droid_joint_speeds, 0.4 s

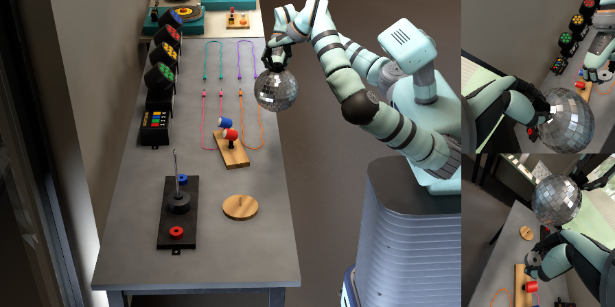R joints 101 71 -44 97 143 -101 23, 517 -166 283, 0 1 -100, 43 90 1, 23, tips 13 21 104, 20 57 106, 5 56 105. L joints 136 39 -59 70 127 -119 86, 536 -18 410, 1 -1 -100, -95 31 -1, 20, tips 13 -22 104, 20 -53 105, 4 -56 105. Torso joints 141. Base. Camera 702 1466 1149, -2 -82 -57, -100 3 -1

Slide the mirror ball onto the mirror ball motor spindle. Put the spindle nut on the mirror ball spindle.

[-0.01, 0.03, 0.01, 0.03, 0.01, 0.01, 0.00, 0.89, 0.000, 0.000, 0.000, 0.000, 0.000, 0.000, 0.000, 0.000, 0.000, 0.02, 0.00, -0.01, 0.01, 0.01, -0.01, 0.03, 0.94, 0.000, 0.000, 0.000, 0.000, 0.000, 0.000, 0.000, 0.000, 0.000, 0.000, 0.222, 0.136, -0.011]
